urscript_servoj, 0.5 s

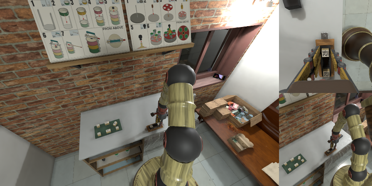R joints 40 20 33 105 0 21 64, 399 -307 50, 0 0 -100, -97 25 -1, 31. Torso joints 256. Camera 45 142 953, 60 -40 -69, -55 -83 0
servoj([0.6976, 0.3547, 0.5747, 1.8291, 0.0067, 0.3740, 1.1201])
rq_move(194)
set_torso([0.256])

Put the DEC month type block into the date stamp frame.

servoj([0.6741, 0.3121, 0.5562, 1.8493, 0.0060, 0.4167, 1.1183])
